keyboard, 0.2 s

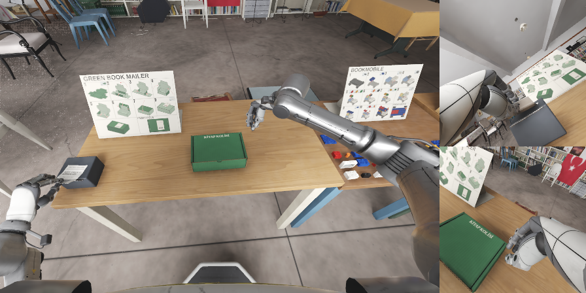R 135 512 536, -23 95 -21, -30 13 94, 10, tips 16 37 134, 25 64 135, 7 64 135, -11 65 132. L -574 561 297, -7 58 81, 5 82 -58, 0, tips 18 -45 134, 25 -56 136, 6 -58 135, -12 -53 130. Base. Head 0 50. Camera 677, 0 77 64, 100 0 0

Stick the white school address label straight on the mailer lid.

R> x1 L> d3 r35 s7 thumb 0 1 1 ring 0 -1 1
